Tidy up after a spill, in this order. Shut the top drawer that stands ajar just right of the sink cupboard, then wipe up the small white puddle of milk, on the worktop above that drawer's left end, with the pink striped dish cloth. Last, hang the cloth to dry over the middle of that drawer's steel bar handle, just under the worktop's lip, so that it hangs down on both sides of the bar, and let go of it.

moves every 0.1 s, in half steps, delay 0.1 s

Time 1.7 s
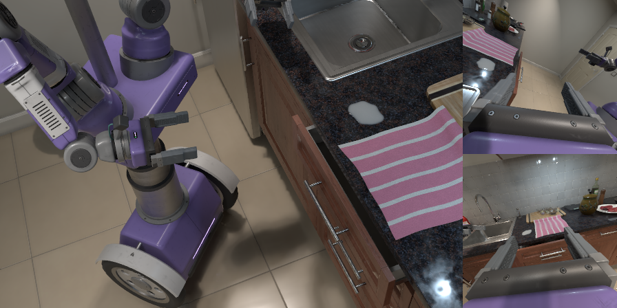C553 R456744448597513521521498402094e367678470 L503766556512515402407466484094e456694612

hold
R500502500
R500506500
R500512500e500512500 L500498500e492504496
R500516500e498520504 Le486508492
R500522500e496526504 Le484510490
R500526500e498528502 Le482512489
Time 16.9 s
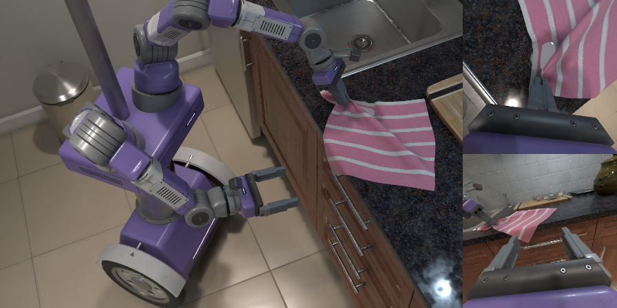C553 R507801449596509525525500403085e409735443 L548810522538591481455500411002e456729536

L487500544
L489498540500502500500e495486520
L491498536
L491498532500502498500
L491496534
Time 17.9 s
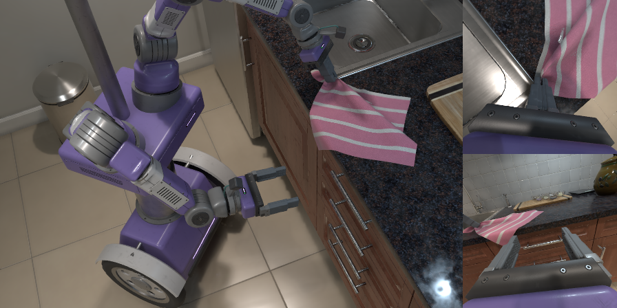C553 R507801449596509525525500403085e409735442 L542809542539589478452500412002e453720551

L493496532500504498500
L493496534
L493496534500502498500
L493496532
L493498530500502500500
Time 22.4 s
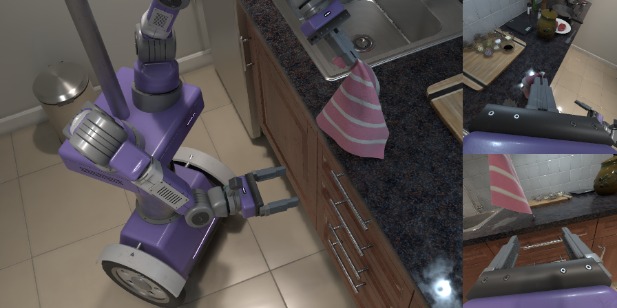C553 R507801449596509525525500403085e409735442 L545736483553559439424500434002e446719545

L446466445492514496500
L451474453494514496500
L455482459496512496500
L461488467496510496500
L467492473496510498500
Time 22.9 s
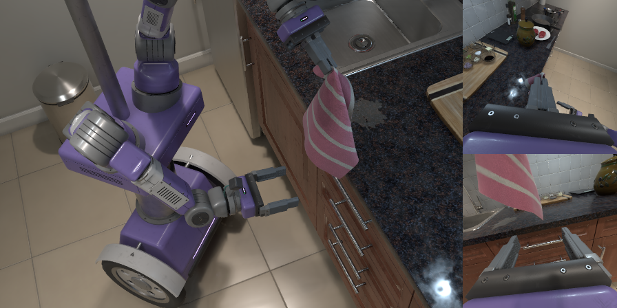C553 R507801449596509525525500403085e409735442 L531727469547552429417500444002e440717545

L475496481498508500500
L484498486
L492498492500502500500
hold
hold
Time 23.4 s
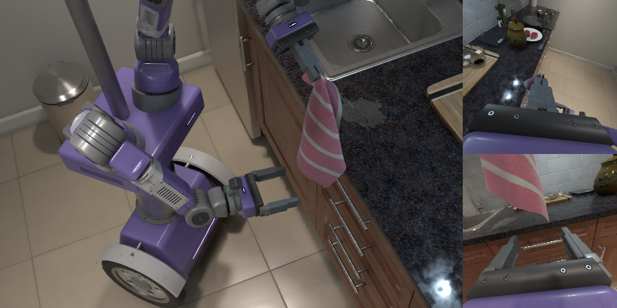C553 R507801449596509525525500403085e409735442 L525726464544551426414500449002e438716545

hold
hold
hold
hold
hold
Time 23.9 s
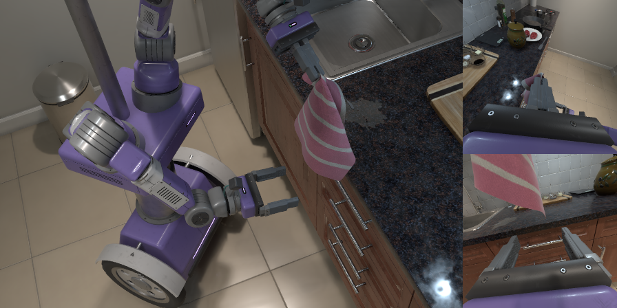C553 R507801449596509525525500403085e409735442 L525726464544551426414500449002e438716545

hold
hold
hold
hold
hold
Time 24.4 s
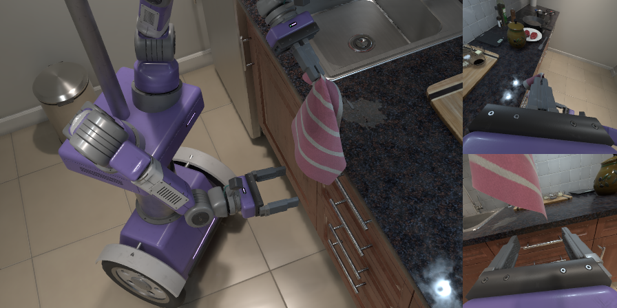C553 R507801449596509525525500403085e409735442 L525726464544551426414500449002e438716545

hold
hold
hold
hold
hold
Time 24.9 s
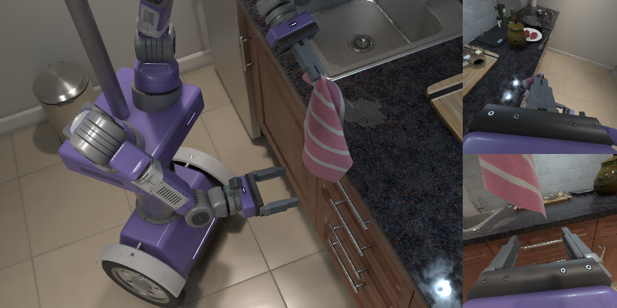C553 R507801449596509525525500403085e409735442 L525726464544551426414500449002e438716545

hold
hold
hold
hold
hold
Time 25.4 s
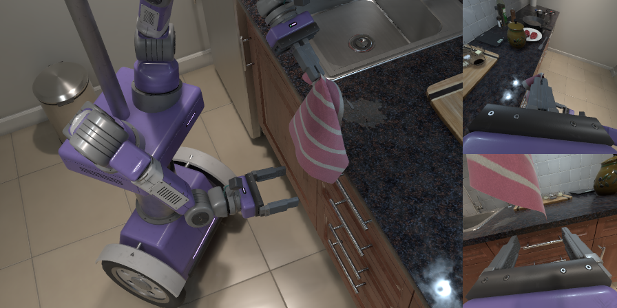C553 R507801449596509525525500403085e409735442 L525726464544551426414500449002e438716545

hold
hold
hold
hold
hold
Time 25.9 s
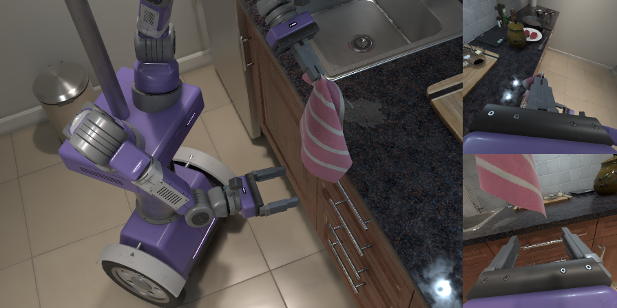C553 R507801449596509525525500403085e409735442 L525726464544551426414500449002e438716545

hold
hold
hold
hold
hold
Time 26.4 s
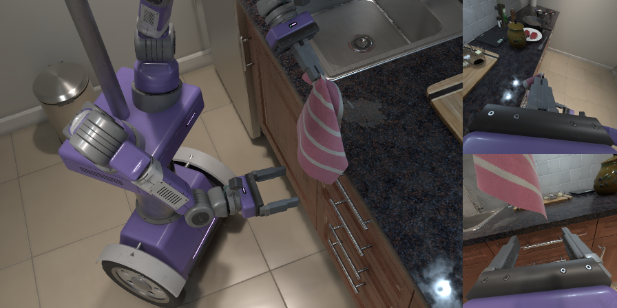C553 R507801449596509525525500403085e409735442 L525726464544551426414500449002e438716545

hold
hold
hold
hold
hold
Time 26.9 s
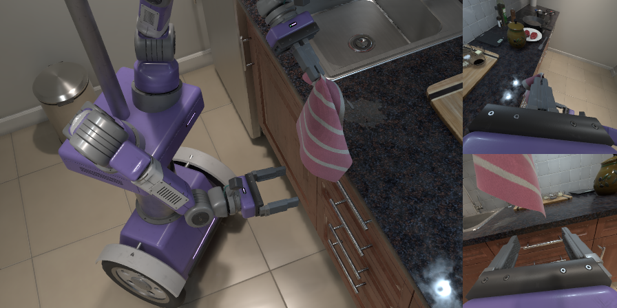C553 R507801449596509525525500403085e409735442 L525726464544551426414500449002e438716545

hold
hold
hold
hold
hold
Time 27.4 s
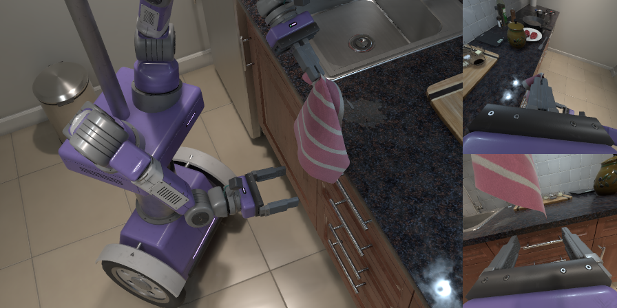C553 R507801449596509525525500403085e409735442 L525726464544551426414500449002e438716545

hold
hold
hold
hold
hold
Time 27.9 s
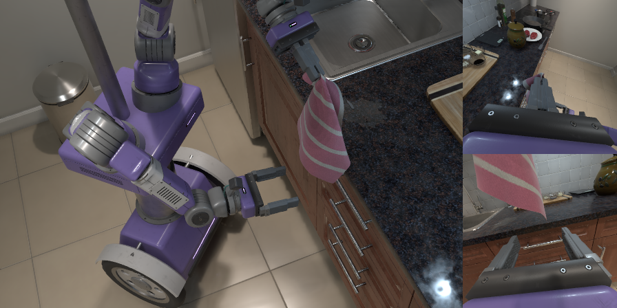C553 R507801449596509525525500403085e409735442 L525726464544551426414500449002e438716545

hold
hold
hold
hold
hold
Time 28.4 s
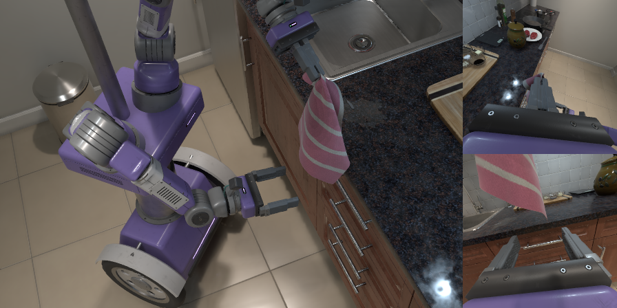C553 R507801449596509525525500403085e409735442 L525726464544551426414500449002e438716545

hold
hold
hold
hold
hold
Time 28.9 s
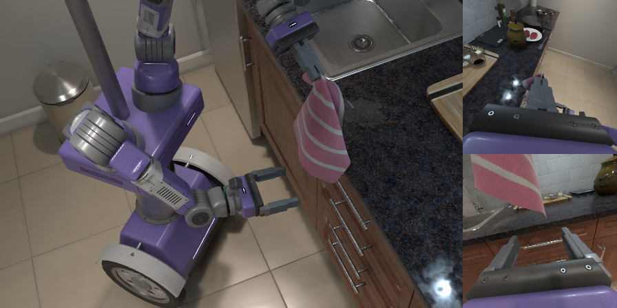C553 R507801449596509525525500403085e409735442 L525726464544551426414500449002e438716545

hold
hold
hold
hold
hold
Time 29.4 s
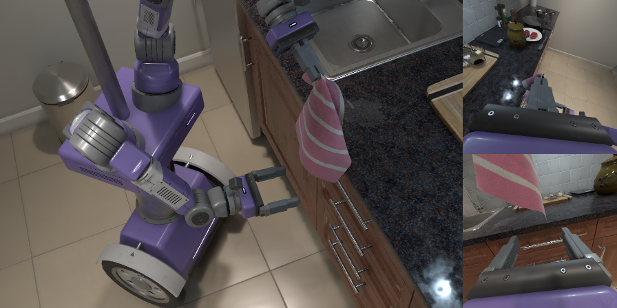C553 R507801449596509525525500403085e409735442 L525726464544551426414500449002e438716545

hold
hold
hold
L522506511498496498500
L547512523498490498500
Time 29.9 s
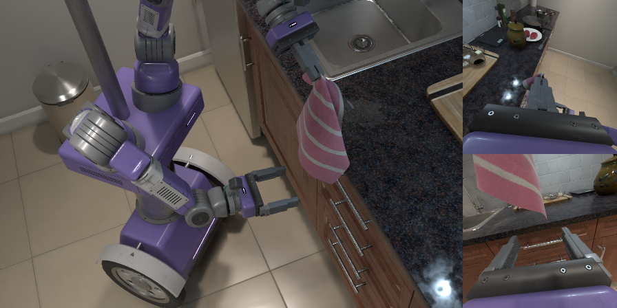C553 R507801449596509525525500403085e409735442 L525726464544551426414500449002e438716545

L573518536498486500500
L587522544498484498500
L595526547500482498500
L597526549498480498500
L593532551500480500500
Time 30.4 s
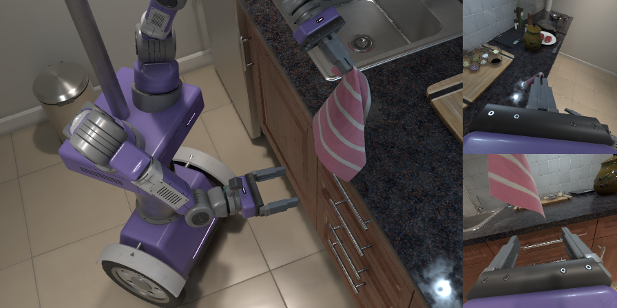C553 R507801449596509525525500403085e409735442 L544731473554549431421500439002e447719544

L584540558500480502500
L562556564504484504500
L540568571508486508500e510504506
L514576572510490512500e496494508
L492584570512492514500
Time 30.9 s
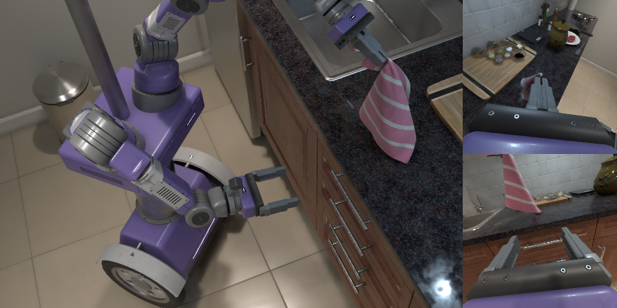C553 R507801449596509525525500403085e409735442 L564744490562553442432500426002e456724545

L482586571512494516500
L478588569512496516500
L478588569512496516500
L478586567515496518500
L478586569515494518500
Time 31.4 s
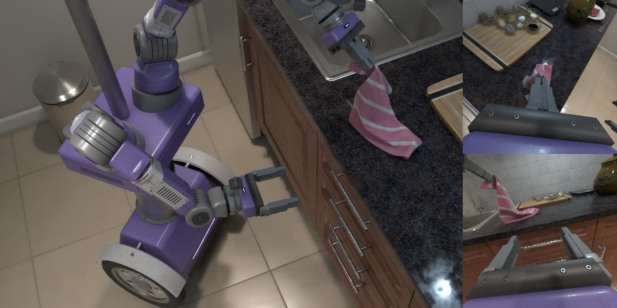C553 R507801449596509525525500403085e409735442 L559770511556569453436499423002e453720551

L478586569514494516500
L478586569512496516500
L478586569513496518500
L478584567512496516500
L478576563512496514500
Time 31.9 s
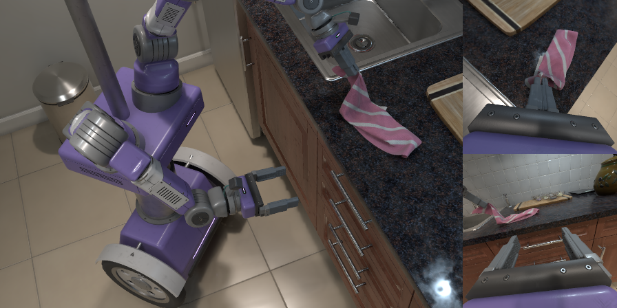C553 R507801449596509525525500403085e409735442 L554791528547580464440499420002e455720553

L482558555510496512500
L485538546506498508500
L487522540
L487512538502500502500
L487508534
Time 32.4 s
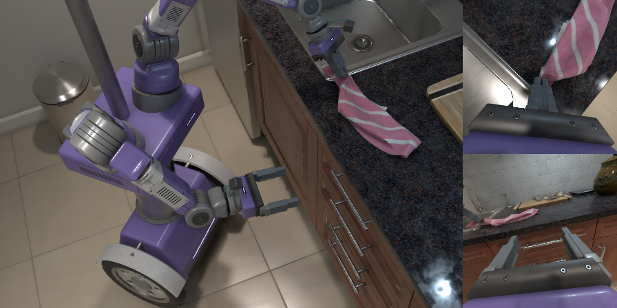C553 R507801449596509525525500403085e409735442 L549805542541587471442500419002e458721557

L489506530
L493502518
L498500506
hold
hold
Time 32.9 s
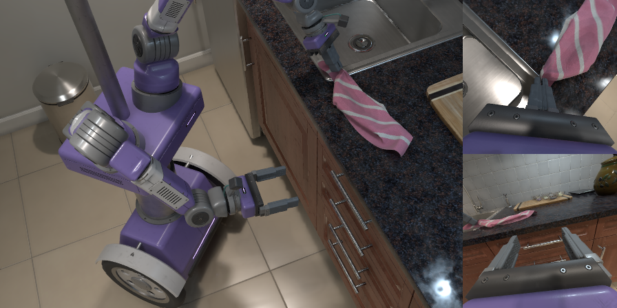C553 R507801449596509525525500403085e409735442 L547807548540587471442500419002e457720560

hold
L502498498
L506496496
L508496494
L510494492498498498500
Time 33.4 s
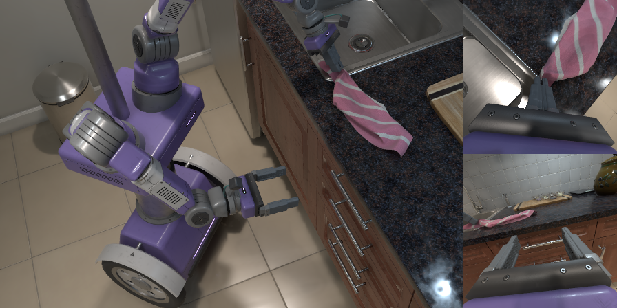C553 R507801449596509525525500403085e409735442 L547806548540587471442500419002e458720560

L514492488
L516488486
L518488483500500498500
L519486481498500496500
L523482479
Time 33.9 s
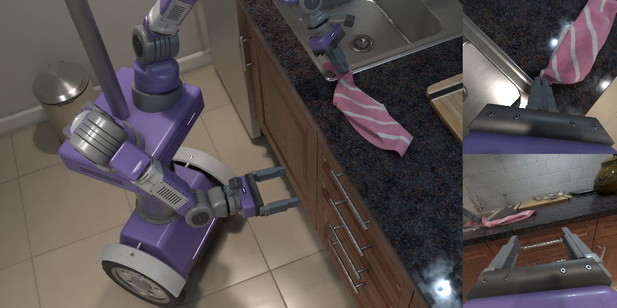C553 R507801449596509525525500403085e409735442 L551804544542586471442500418002e459721557

L527478475498500498500e509512478
L527476467498500496500e507512476
L527474463496500494500
L525470459496500494500
L525468457496500494500
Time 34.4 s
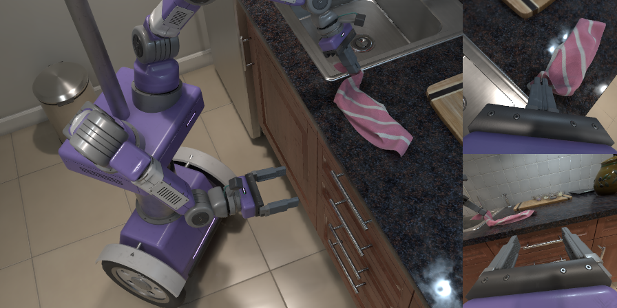C553 R507801449596509525525500403085e409735442 L558798537544584469442500418002e461724553

L525464451496502494500
L525460449494502494500
L522456445494504492500
L518450441494504492500
L514444438494504492500
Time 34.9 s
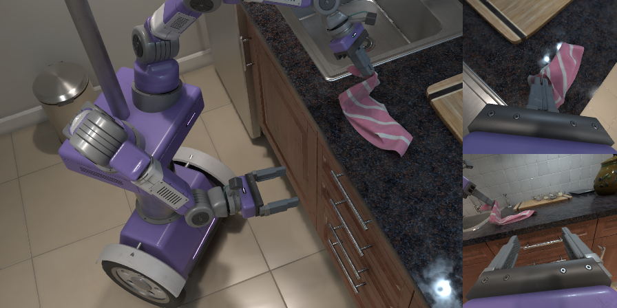C553 R507801449596509525525500403085e409735442 L565788524548580464441500419002e462727548

L508440438494504490500
L502436440492506490500
L496432442492506490500
L488428444492506490500
L480424447492508490500
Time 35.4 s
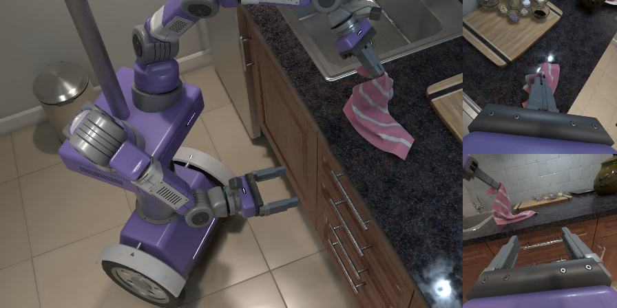C553 R507801449596509525525500403085e409735442 L566771507553573457437500422002e461727545

L475420449492508492500
L469420449492508492500
L459422449492510490500
L453422449492510490500
L445428450492512492500e464482497
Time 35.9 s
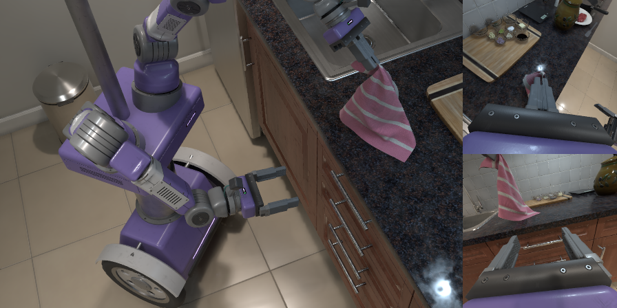C553 R507801449596509525525500403085e409735442 L558750492555565447431500428002e455724544

L441436448492514492500
L436444444492514492500
L436450446492514494500
L439460450492516494500
L443468452494516494500
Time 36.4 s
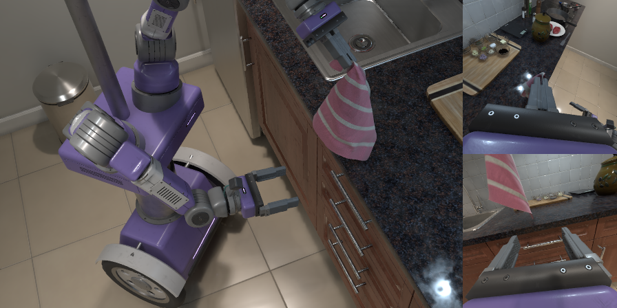C553 R507801449596509525525500403085e409735442 L542732478552557436423500437002e445719544

L449476457494514496500
L453484461496512498500
L461490469496510498500
L469492475496508498500
L478496483498506498500
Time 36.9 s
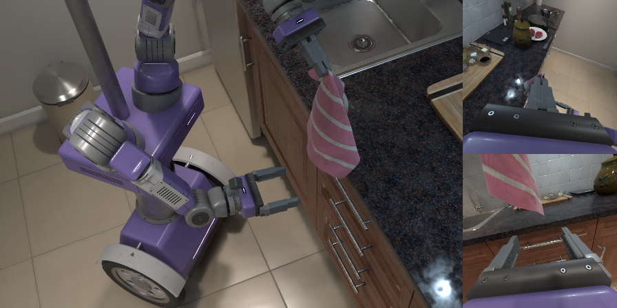C553 R507801449596509525525500403085e409735442 L528727467546552428415500447002e439716546

L486498486
L494498494500502500500
L498498498
hold
hold
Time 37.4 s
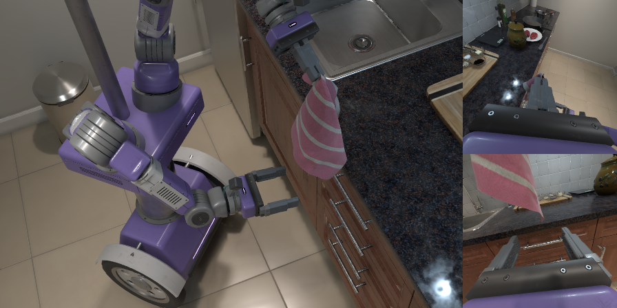C553 R507801449596509525525500403085e409735442 L525726464544551426414500449002e438716546

hold
hold
hold
hold
hold
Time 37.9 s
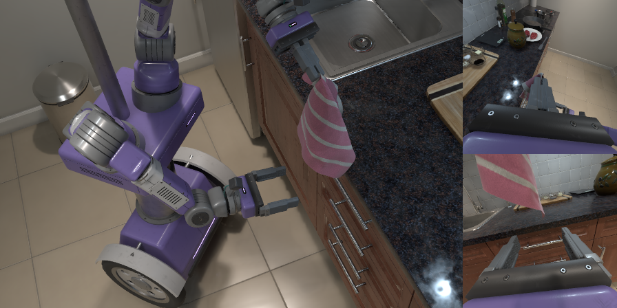C553 R507801449596509525525500403085e409735442 L525726464544551426414500449002e438716546

hold
hold
hold
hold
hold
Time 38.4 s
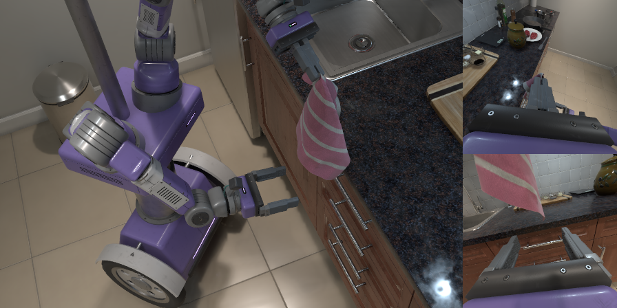C553 R507801449596509525525500403085e409735442 L525726464544551426414500449002e438716546

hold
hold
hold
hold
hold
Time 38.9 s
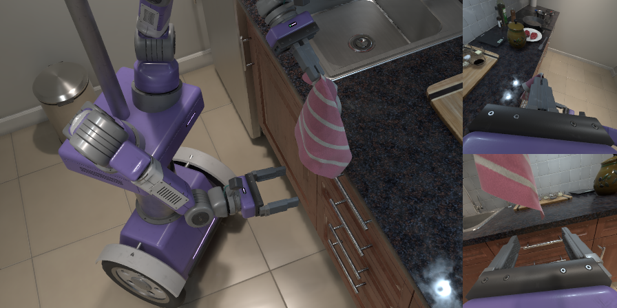C553 R507801449596509525525500403085e409735442 L525726464544551426414500449002e438716546

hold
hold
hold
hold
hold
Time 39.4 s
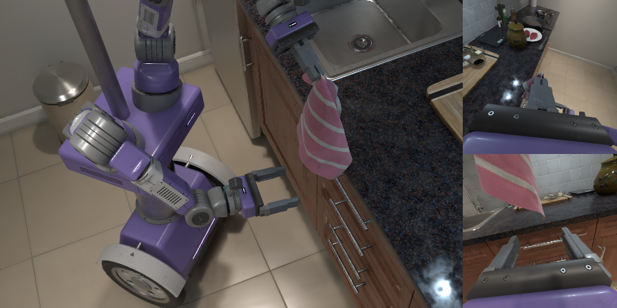C553 R507801449596509525525500403085e409735442 L525726464544551426414500449002e438716546

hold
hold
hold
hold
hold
